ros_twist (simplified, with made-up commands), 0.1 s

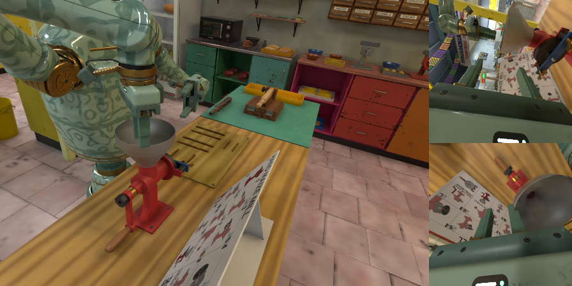R 386 -341 349, 0 0 -100, -75 66 0, 30. L 354 -40 309, 14 -99 1, 0 -1 -100, 67. Base. Camera 645 -735 622, -21 83 -51, 95 30 10

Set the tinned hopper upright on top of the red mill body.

right_twist: {linear: {x: -0.002, y: -0.033, z: 0.002}, angular: {x: 0.00, y: 0.00, z: 0.00}}
right_gripper: {position: 0.030}
left_twist: {linear: {x: 0.000, y: 0.000, z: 0.000}, angular: {x: 0.00, y: 0.00, z: 0.00}}
left_gripper: {position: 0.067}
cmd_vel: {linear: {x: 0.000, y: 0.000}, angular: {z: 0.00}}
